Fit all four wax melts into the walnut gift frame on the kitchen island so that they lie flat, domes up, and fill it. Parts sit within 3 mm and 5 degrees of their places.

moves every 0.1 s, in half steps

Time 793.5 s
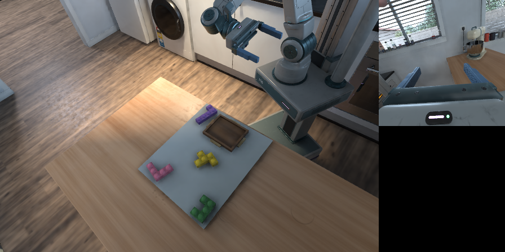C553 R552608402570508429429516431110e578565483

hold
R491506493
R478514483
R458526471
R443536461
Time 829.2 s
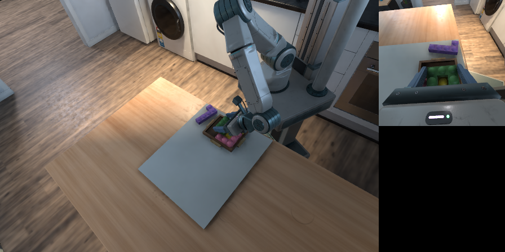C553 R512683390443564551567500574077e525586421

R499508498
R500514500
R499514502
R501512502
R502508501
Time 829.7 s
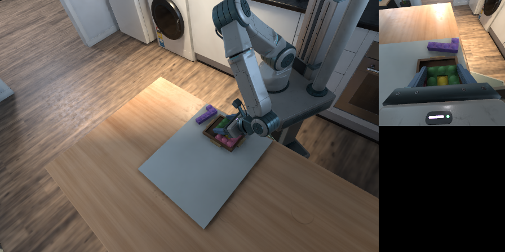C553 R512687390443564552568500574077e524588419

hold
hold
hold
R500500500500500500510
R500500500500500500507
hold
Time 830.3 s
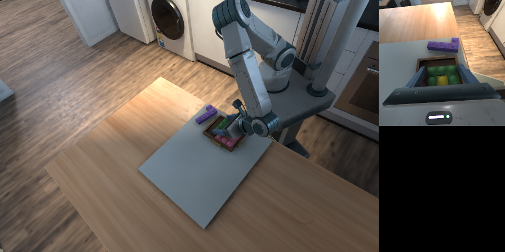C553 R512687390443564552567500574084e524589419

hold
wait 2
R500486500
R500472500498500499500
R502460501491502493500
R501458502485506485508e514462560
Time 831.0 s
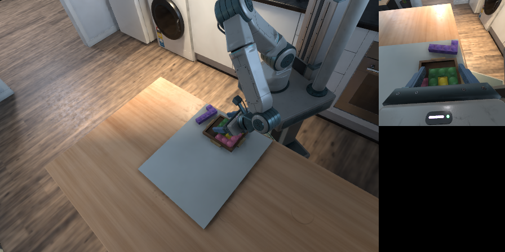C553 R513682390445566551568500573084e526585423

R493462510479508477500e511462578
R484470518476510474509
R479482523474510474500
R479494523474508476509
R476500524474508476500
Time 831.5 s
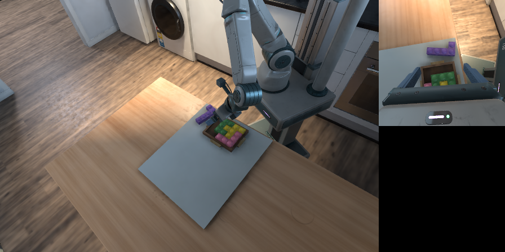C553 R509675395465586538574500568110e530575445

R476502524474510476500
R476504524474510476500e494500577
R476506524473510478500e490508578
R476506526471508477500
R473504528473508478500
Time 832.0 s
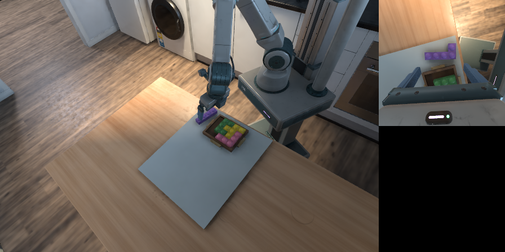C553 R502676402487598516579500561110e530575466

R474508526476508483500
R477512521481506486500
R488514511486504490500
R495514503
R500512500497502497500
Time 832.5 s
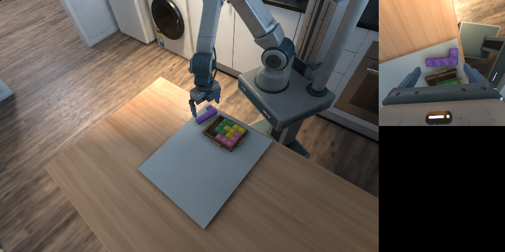C553 R498679406499600501582500557110e526580479

hold
hold
R500502500
hold
R500500500
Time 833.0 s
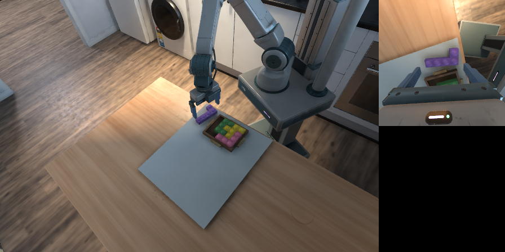C553 R498680406500600500582500557110e525581479

hold
hold
hold
R500512500
R501522502
R501530502499498502500
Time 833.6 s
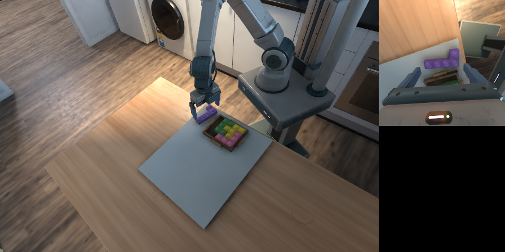C553 R498683406500600500582500557110e524582478

R501530502
R500530500e481512494
R500528500e480514496
R500518500
R500508500
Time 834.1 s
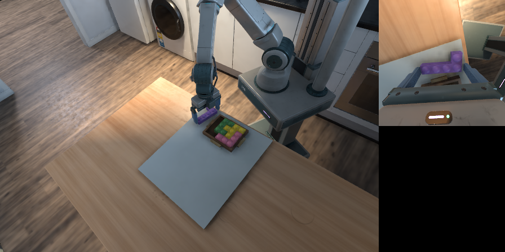C553 R498690407499600500582501558110e521584477

hold
hold
R500498500500500500460
R500498500500500500460
R499500502500500500460
R499500502500500500490
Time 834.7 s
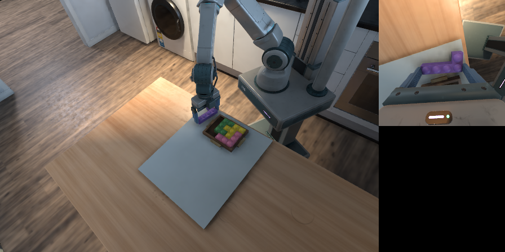C553 R498690407499600500582501558103e521584477

R500498500500500500490
R500492500500500500490
R500482500
R500470500
R500462500
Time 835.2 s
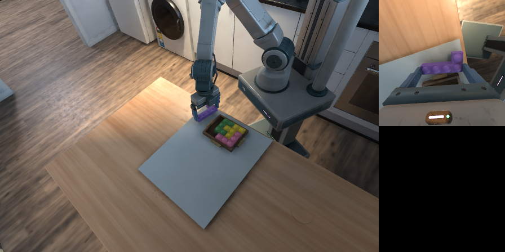C553 R498686407499600500582501557103e523583478

R500464500
R500468500
R500482500
hold
R500500500
hold
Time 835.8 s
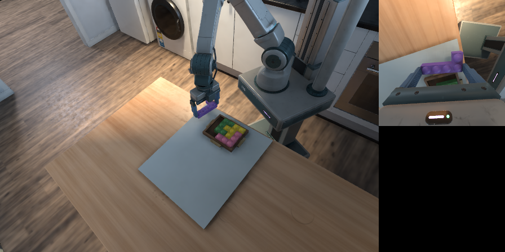C553 R498680407499600500582501557103e526580479

R500500500500496500500
R500500500500476500500
R500500500500450500500e476526520
R500498500500424500500
R500500500500406500500
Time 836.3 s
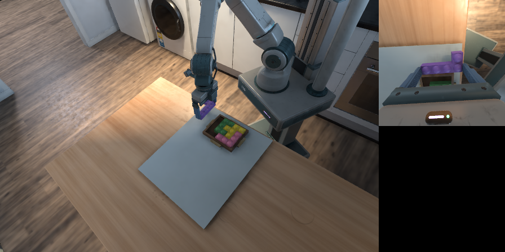C553 R498680407499600500557501582103e522585483

R500500500500400500500e458550532
R500500500500398500500
R499500502500398500500
R502500501500398500500e465554521
R500500500500398500500
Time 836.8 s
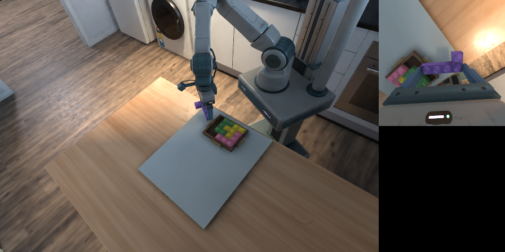C553 R498680407499600500467500594103e511599490

R500500500500398500500
R500500500500398500500e469550512
R502500501500400500500
R500500500500412500500e475546507
R501498498500426500500
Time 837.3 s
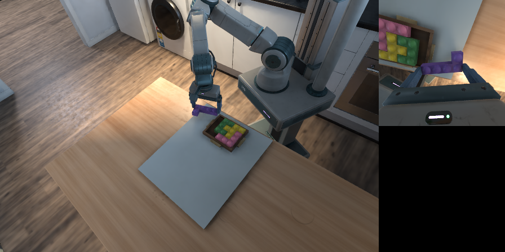C553 R498680407500600500405500531103e504612494

R505496489500444500500
R512494481500460500500
R515492477500464500500e484512477
R513492477500462500500
R510494480500462500500
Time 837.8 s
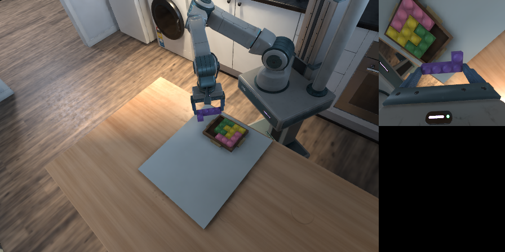C553 R501679402500600500401500489103e500616489

R512494481500462500500
R511492482500462500500
R511492482500462500500e485516479
R510494480500462500500
R510496480500462500500
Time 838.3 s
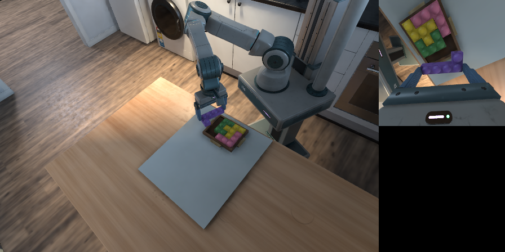C553 R504677397500600500411500454103e496619484

R512498481500460500500
R514500479500462500500
R509506482500468500500
R506512487500474500500
R504516495500484500500e491520495
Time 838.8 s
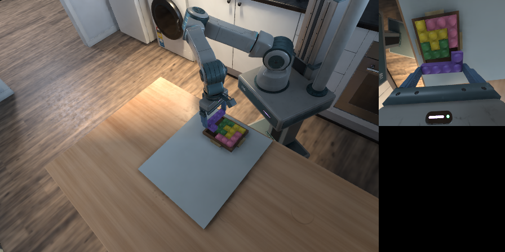C553 R506678392500600500430500428103e493622478

R502516499500492500500
R500512500
R500506500
hold
hold
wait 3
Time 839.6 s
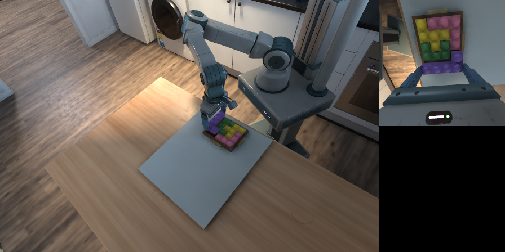C553 R506681392500600500433500426103e492624478

R499510502
R498520501498498499500
R498522501
R498516499
R502510499
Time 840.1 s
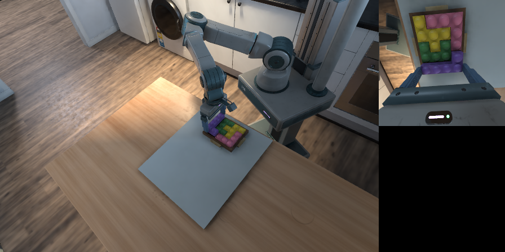C553 R506685392500600500433500425103e492626479

R504506499
R504508499
R502512501
R500514500
R498512501
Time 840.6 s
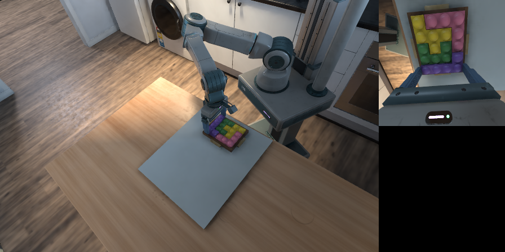C553 R507687392500600500433500425103e492627478

hold
R500502500
hold
hold
hold
R500500500500500500510
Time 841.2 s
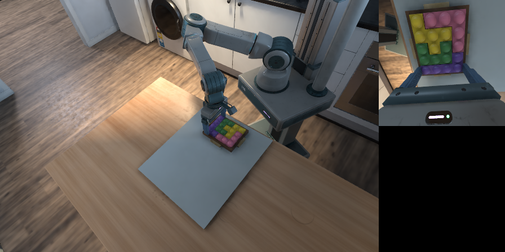C553 R506689392500600499433500425103e491628478

R500500500500500500506
hold
hold
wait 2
R500488500e500500500
R500472500e502494501
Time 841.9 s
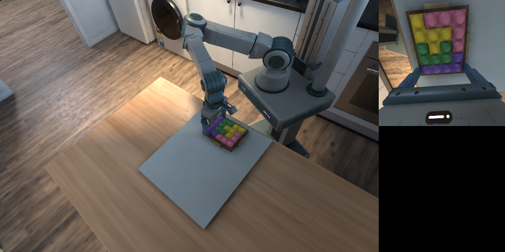C553 R506688392500600499433500425109e491628478

R500454500e506480500
R499440502e510470501
R500424500e513466499
R500414500
R502422501
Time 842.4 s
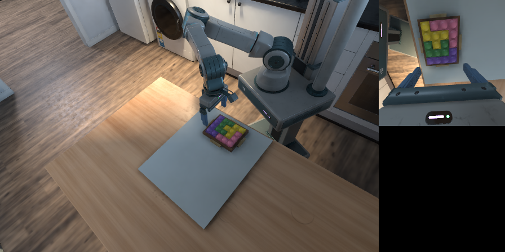C553 R506673392500600499433499425109e494620478

R502438501
R499458502
R498474499
R500488500
R500496500
